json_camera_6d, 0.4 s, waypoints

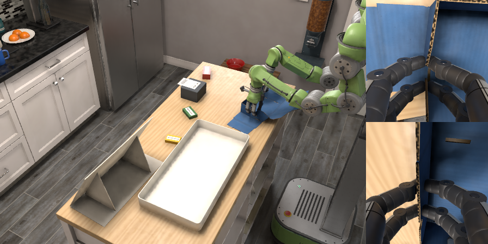R 423 -163 2070, -33 81 48, 78 52 -35, 0, tips 19 -9 147, 18 3 142, -18 -2 142, -18 -15 143. L 380 -54 1946, 5 73 68, 64 -54 54, 0, tips 18 5 147, 18 -8 147, -18 -7 146, -18 7 146. Base. Camera 2133, -1 -77 -64
{"right": {"position": [0.423, -0.163, 2.070], "rotation": [0.532, -0.259, 0.806, 0.780, 0.522, -0.346], "gripper": 0.000, "thumb": [0.019, -0.009, 0.147], "index": [0.018, 0.003, 0.142], "middle": [-0.018, -0.002, 0.142], "ring": [-0.018, -0.015, 0.143]}, "left": {"position": [0.380, -0.054, 1.946], "rotation": [-0.767, -0.406, 0.498, 0.640, -0.544, 0.542], "gripper": 0.000, "thumb": [0.018, 0.005, 0.147], "index": [0.018, -0.008, 0.147], "middle": [-0.018, -0.007, 0.146], "ring": [-0.018, 0.007, 0.146]}, "base": [0.000, 0.000, 0.000]}

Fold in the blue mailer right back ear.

{"right": {"position": [0.427, -0.153, 2.074], "rotation": [0.543, -0.254, 0.800, 0.782, 0.499, -0.373], "gripper": 0.000, "thumb": [0.019, 0.015, 0.134], "index": [0.018, -0.019, 0.129], "middle": [-0.018, -0.022, 0.129], "ring": [-0.018, 0.004, 0.134]}, "left": {"position": [0.376, -0.049, 1.956], "rotation": [-0.774, -0.404, 0.489, 0.632, -0.549, 0.547], "gripper": 0.000, "thumb": [0.019, -0.016, 0.135], "index": [0.018, 0.022, 0.129], "middle": [-0.018, 0.020, 0.130], "ring": [-0.018, -0.020, 0.130]}, "base": [-0.001, 0.001, 0.000]}
